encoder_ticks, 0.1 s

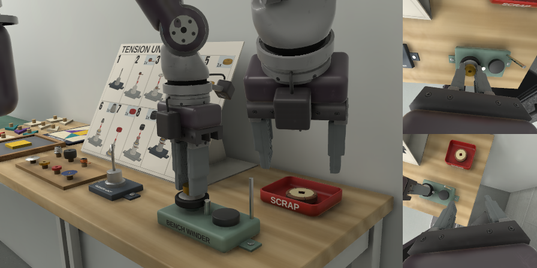R joints 40 19 42 110 97 26 19, 375 -326 142, 42 21 -88, 44 -90 0, 66. L joints -46 48 35 64 0 33 -140, 374 -141 65, -1 1 -100, -11 -99 -1, 24. Torso joints 832. Base. Camera -20 -567 280, 68 69 -24, 70 -71 -4
2498,2262,2531,3296,3156,2340,2264,66,1521,2591,2451,2776,2048,2427,453,24,832,0,0,2048

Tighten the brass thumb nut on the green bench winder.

2498,2262,2531,3296,3157,2340,2264,66,1520,2593,2448,2776,2043,2428,174,0,832,0,0,2048
